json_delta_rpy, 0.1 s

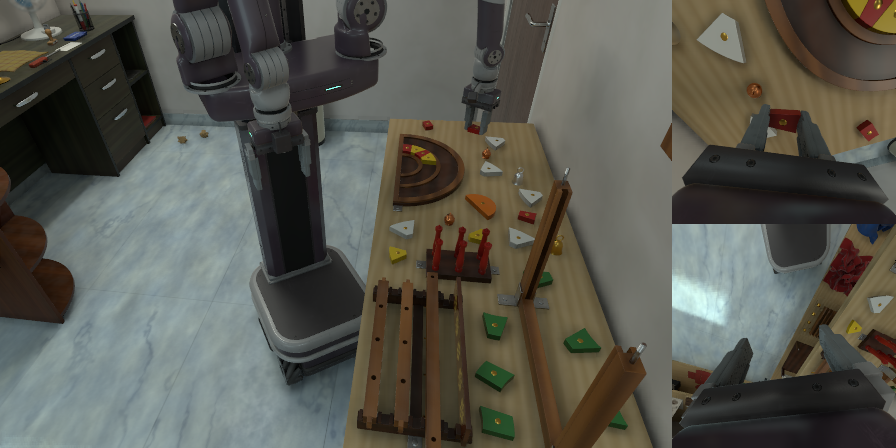R 325 -128 232, 0 0 -100, 0 100 0, 94. L 137 537 81, -1 0 -100, -93 -38 0, 40. Base. Camera 1078 -322 745, -71 29 -65, 41 91 -4

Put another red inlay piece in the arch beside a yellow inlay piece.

{"left": {"position": {"x": 4.9, "y": -21.7, "z": 0.2}, "rotation": {"roll": -0.1, "pitch": 0.2, "yaw": 3.4}, "grip": 0.36}}
